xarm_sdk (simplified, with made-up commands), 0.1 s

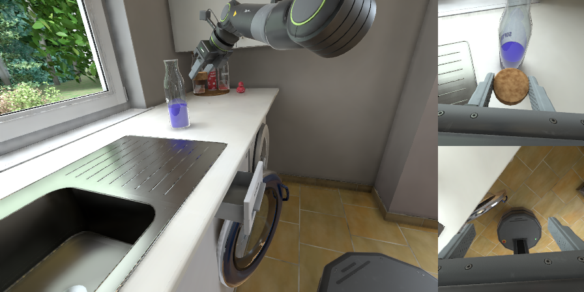R 598 47 1168, 0 0 -100, 0 -100 0, 110. L 579 423 1028, 70 31 -65, 40 -92 0, 49. Camera -103 665 1089, 84 -36 -41, -42 -90 -7
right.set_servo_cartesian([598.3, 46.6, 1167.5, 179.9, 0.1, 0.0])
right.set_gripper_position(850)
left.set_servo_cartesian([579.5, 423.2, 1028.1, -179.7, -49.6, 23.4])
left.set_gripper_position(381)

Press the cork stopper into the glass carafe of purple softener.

right.set_servo_cartesian([598.6, 46.8, 1167.3, 179.9, 0.1, 0.0])
left.set_servo_cartesian([607.5, 432.9, 1072.7, -179.8, -49.4, 24.3])
left.set_gripper_position(308)
